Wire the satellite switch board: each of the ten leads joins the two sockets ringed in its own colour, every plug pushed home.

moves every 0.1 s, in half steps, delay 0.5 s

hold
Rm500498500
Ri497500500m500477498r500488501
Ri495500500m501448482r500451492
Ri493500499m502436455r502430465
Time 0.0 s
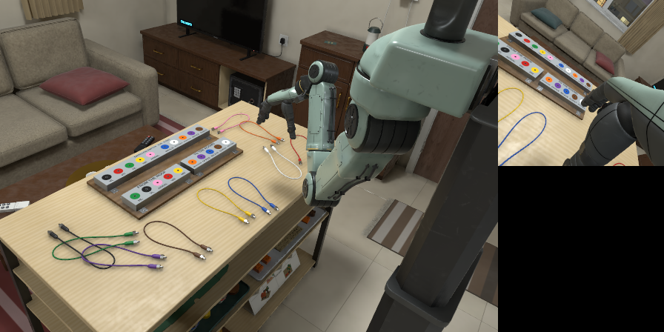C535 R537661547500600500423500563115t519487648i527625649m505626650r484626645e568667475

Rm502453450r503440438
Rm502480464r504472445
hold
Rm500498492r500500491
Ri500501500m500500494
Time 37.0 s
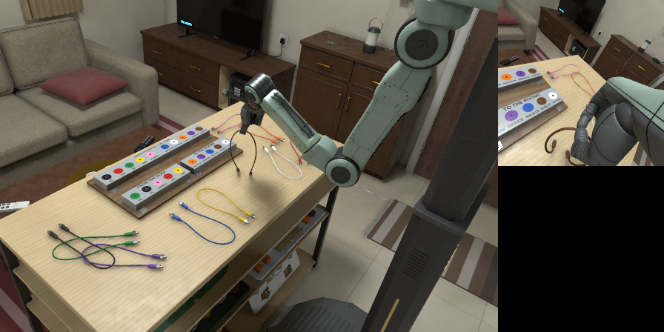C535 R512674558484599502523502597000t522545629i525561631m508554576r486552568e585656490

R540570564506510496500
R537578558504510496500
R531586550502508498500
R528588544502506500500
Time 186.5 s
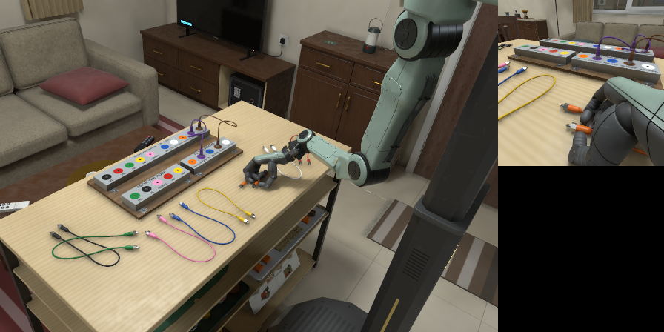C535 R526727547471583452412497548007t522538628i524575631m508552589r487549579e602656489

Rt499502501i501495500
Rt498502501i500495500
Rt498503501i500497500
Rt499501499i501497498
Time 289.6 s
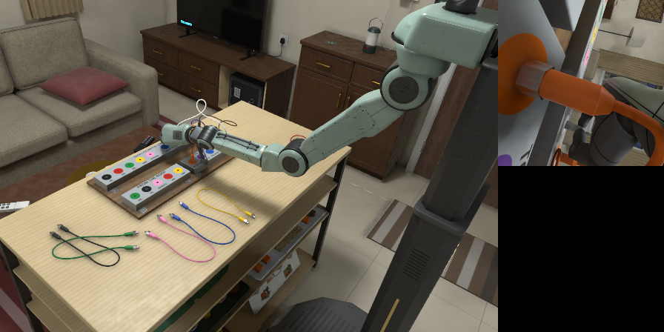C535 R441708596484543589401498483000t524542629i524566632m508554576r487552568e553666510

Rm500500502r500499502
R502500498t499502499i500497498
Rt500501500i500499500m500500499r500500499
Rt501500500i500501500m500500499
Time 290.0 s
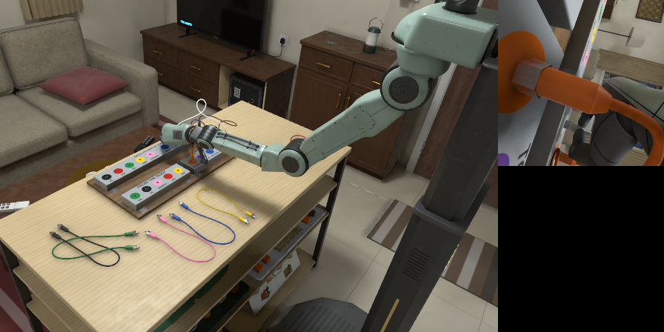C535 R441708596484542589401498483000t523542629i525566632m508553579r487551571e553665510

Rt501499500
Ri500501500
Rt500498500i500502500
Rt500496500i500503500
Rt500496500i499506499m500500503r500500502
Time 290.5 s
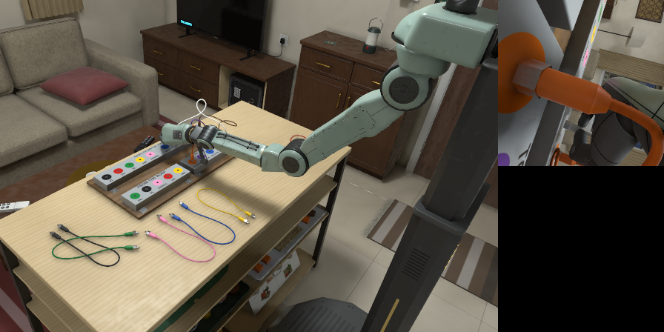C535 R441708596484542589401497483000t522541629i524566632m508553581r487550572e553666510

Rt499498500m500500505r500499505
Rt499501500m499500506r500499506
R500500498i500502500m499500505r500499505
R503494482t500498500i500504500r500500504
R506488464m500500502
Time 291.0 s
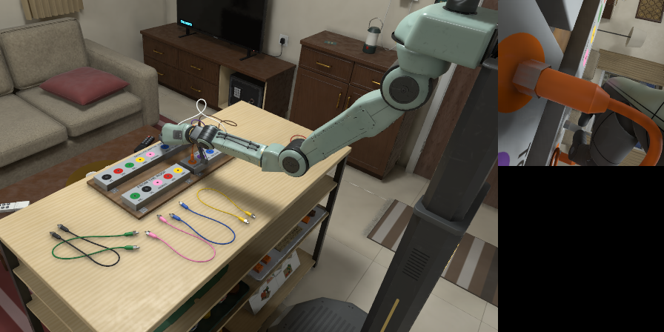C535 R441708596484542589401497483003t523539629i525569632m508553581r487550571e553666510

R511484453m500500502
R511476445
R512468433
R512460425
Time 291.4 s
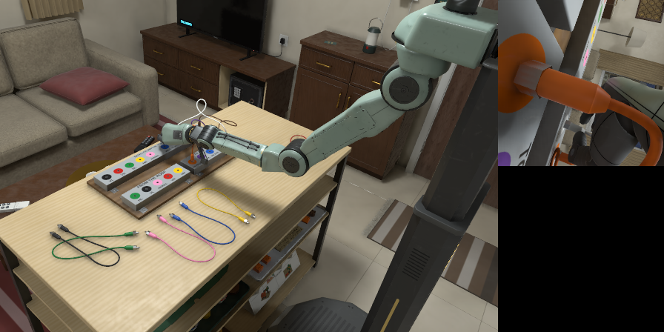C535 R441708596484542589401497483006t522538629i524574631m508553587r487548577e553666510

R512466435
R509476454
R503488478
hold
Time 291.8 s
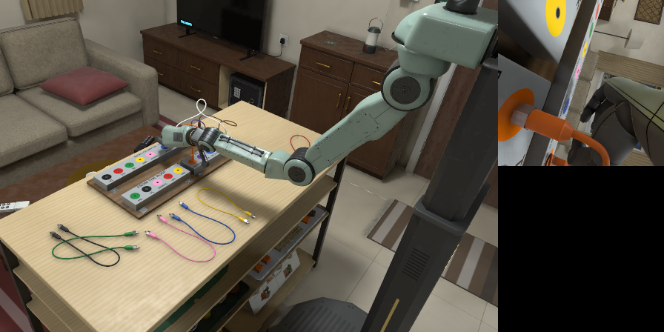C535 R443704586484543589401497483010t522536629i524578631m508552590r487549580e558671503

R498500500
hold
hold
hold
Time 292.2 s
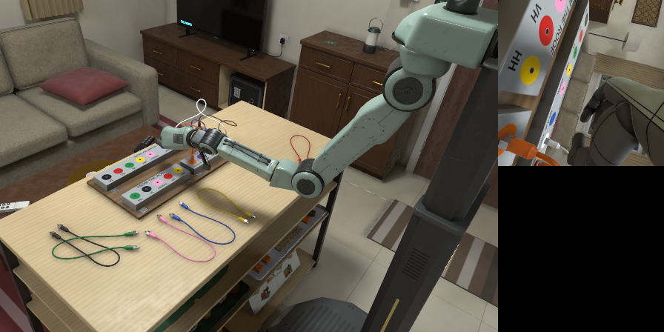C535 R445697572483542589402497483010t522536629i524578631m508552590r487549580e564675496

hold
hold
Re500492500
R500502500e502482500
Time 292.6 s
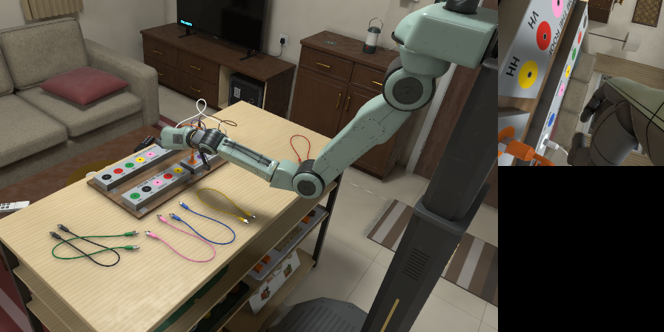C535 R445697571484543589401498483010t522536629i524578631m508552590r487549580e564675496

Re502474500
Re502470500
Re500468500
Re500464500
Re498460500
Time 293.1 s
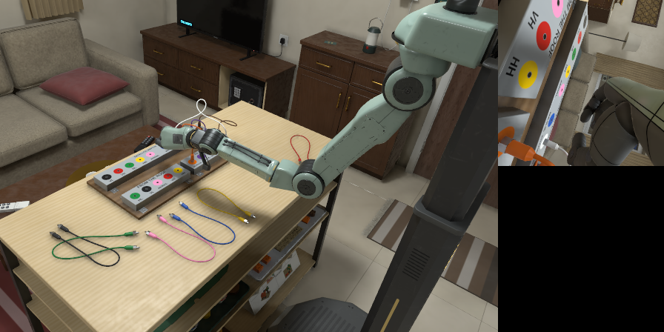C535 R445697571484542589401497483010t522536629i524578631m508552590r487549580e564673496

Re498458500
Re496458502
Re496458502
Re494458502
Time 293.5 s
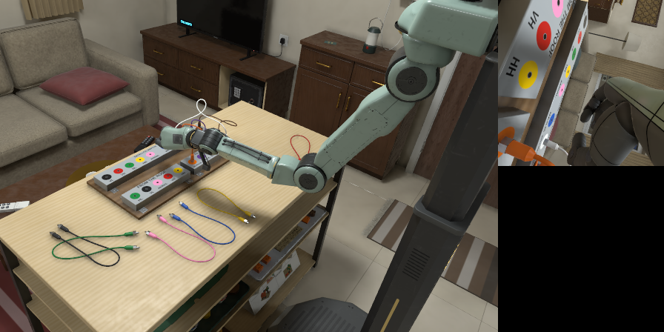C535 R445697571484542589401498483010t522536629i524578631m508552590r487549580e564668496

R500500500e494456502
Re494460504
Re494466502
Re494472502
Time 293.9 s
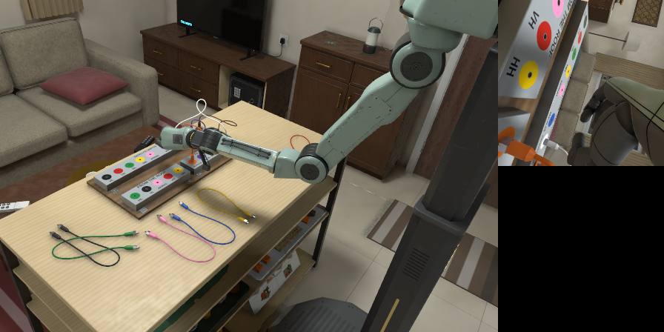C535 R445697571484542589401497483010t522536629i524578631m508552590r487549580e563659496

R500498500e496478502
Re496484502
R500498500
hold
